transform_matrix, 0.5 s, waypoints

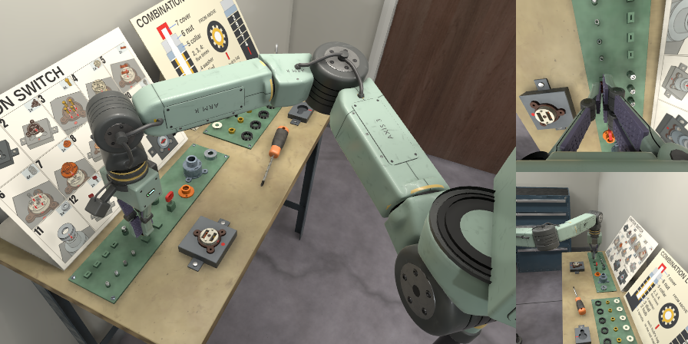R 723 23 871, 0 0 -100, 99 -12 0, 1. Base. Camera 359 332 1457, 28 -65 -71, -90 -43 4
matrix: 0.116 0.993 0.002 0.723 0.993 -0.116 0.000 0.023 0.000 0.002 -1.000 0.871; gripper: 0.001
base: 0.000 0.000 0.000

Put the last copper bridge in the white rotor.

matrix: 0.783 0.623 0.005 0.691 0.623 -0.783 0.001 0.010 0.004 0.002 -1.000 0.888; gripper: 0.000
